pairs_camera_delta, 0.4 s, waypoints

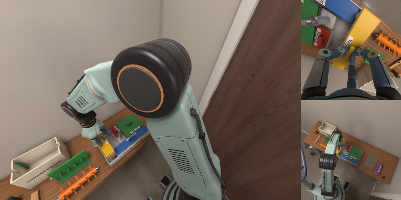R -261 210 544, 1 75 66, -72 46 -52, 6, tips 0 -15 144, 5 7 142, -5 7 141. Base. Head -45 40. Camera 635, 0 -76 -65

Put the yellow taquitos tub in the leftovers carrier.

position x=+0 y=+7 z=+6 grip=+2 thumb thumb_x=+0 thumb_y=+22 thumb_z=-13 index index_x=-19 index_y=-14 index_z=-16 middle middle_x=+18 middle_y=-14 middle_z=-15 | base forward=+0 left=+0 turn_left=+0.0
